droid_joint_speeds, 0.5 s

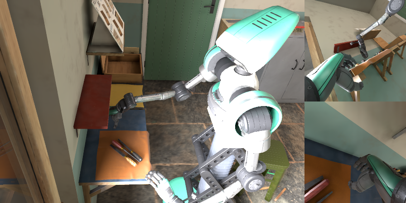R joints 33 13 -33 81 -2 -75 50, 590 -140 65, 3 0 -100, 94 -33 3, 46, tips 15 17 124, 21 78 126, 4 77 125, -13 77 121, -28 80 110. L joints -15 9 8 74 129 -72 -128, 359 155 -17, 59 -68 -43, -28 33 -90, 61, tips 15 -9 124, 21 -85 125, 4 -85 125, -13 -86 121, -28 -88 109. Torso joints 365. Base. Camera 488 904 1063, -9 -78 -62, -100 6 7

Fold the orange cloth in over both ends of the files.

[0.12, -0.05, -0.12, -0.24, -0.01, 0.07, 0.17, 0.52, 0.000, 0.000, 0.000, 0.000, 0.000, 0.000, 0.000, 0.000, 0.000, 0.000, 0.000, 0.000, 0.000, 0.000, 0.000, -0.02, 0.07, -0.19, 0.15, 0.12, 0.22, 0.00, 0.48, 0.000, -0.011, 0.000, 0.000, 0.012, 0.000, 0.000, 0.014, 0.000, 0.000, 0.012, 0.000, 0.000, 0.010, 0.000, 0.000, 0.000, 0.000, 0.000]
